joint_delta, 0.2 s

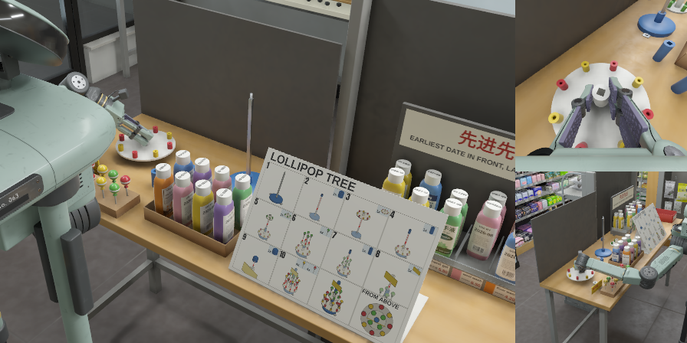R joints -79 78 77 76 62 75 62, 786 258 64, 44 -62 -65, -81 -58 0, 25. Torso joints 620. Base. Camera -383 -745 946, 74 39 -55, 49 -87 4

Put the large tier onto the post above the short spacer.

R503527494539478494462492 B500500500
